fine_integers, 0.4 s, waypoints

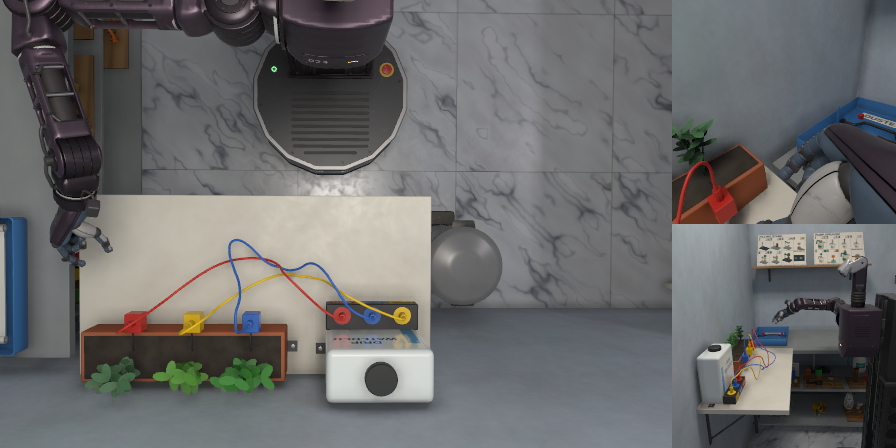R 473 -432 233, 61 33 -72, 47 -88 0, 25, tips 12 13 105, 13 66 106, 5 36 62, -9 34 55, -18 32 50. Base. Camera 397 -21 1207, 2 2 -100, 0 100 2
47310,-43212,23289,-26725,-6756,-10837,2545,1224,1281,10486,1250,6550,10569,520,3621,6235,-853,3374,5534,-1817,3247,4991,0,0,0

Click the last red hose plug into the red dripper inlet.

47532,-43243,23121,-26719,-6757,-10815,2592,1239,1278,10488,1195,6575,10572,520,3624,6248,-866,3346,5473,-1762,3245,4949,-1,-5,-1
